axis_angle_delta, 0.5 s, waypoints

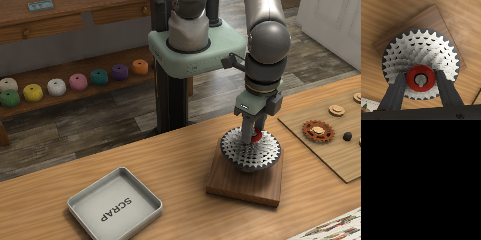R 644 -123 150, 0 0 -100, -43 90 0, 44. Base. Camera 1123 -512 711, -68 30 -66, 41 91 0

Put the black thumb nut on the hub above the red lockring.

position: 0.1 0.1 1.0; rotation: 0.00 0.00 1.00 4.5; gripper: 5.0
